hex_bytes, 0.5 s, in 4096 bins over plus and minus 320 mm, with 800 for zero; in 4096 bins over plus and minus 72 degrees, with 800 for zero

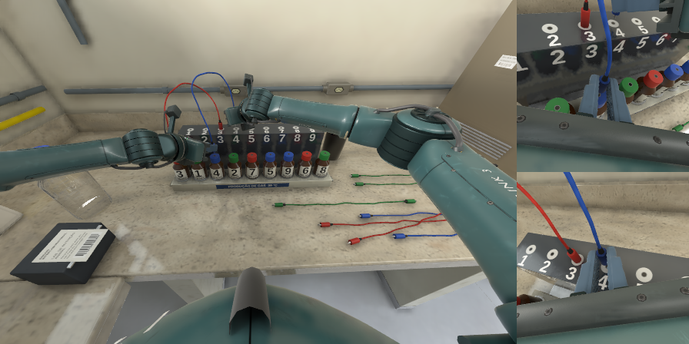R -78 257 570, -40 50 77, 89 0 46, 12. L -149 298 458, 41 49 77, 88 0 -47, 12. Base. Camera 462, 0 66 75, 100 0 0

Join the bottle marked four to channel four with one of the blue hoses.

7C0804824800800800FF47B77FB827800800800FF4800800800
